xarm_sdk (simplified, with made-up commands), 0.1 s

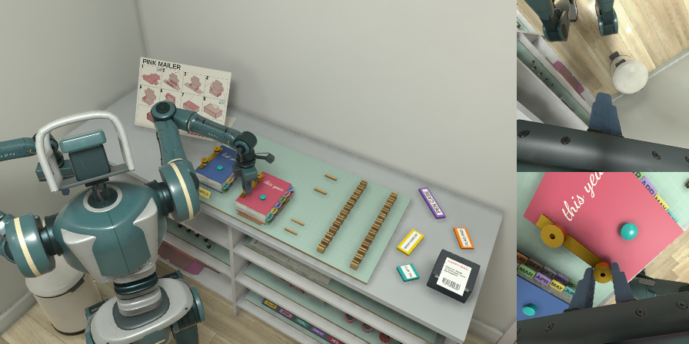R 119 -473 94, 0 0 -100, -99 13 0, 25. L 331 100 155, 0 0 -100, 34 94 0, 0. Base. Camera -882 12 1233, 64 -34 -69, -46 -89 1
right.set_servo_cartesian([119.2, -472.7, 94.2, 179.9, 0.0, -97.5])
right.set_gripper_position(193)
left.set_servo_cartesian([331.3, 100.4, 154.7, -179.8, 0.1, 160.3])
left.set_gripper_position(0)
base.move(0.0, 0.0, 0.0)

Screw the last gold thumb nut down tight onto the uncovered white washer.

right.set_servo_cartesian([119.3, -472.7, 94.3, 179.5, -0.3, -100.4])
right.set_gripper_position(0)
left.set_servo_cartesian([331.1, 100.4, 154.8, -179.8, 0.2, 160.3])
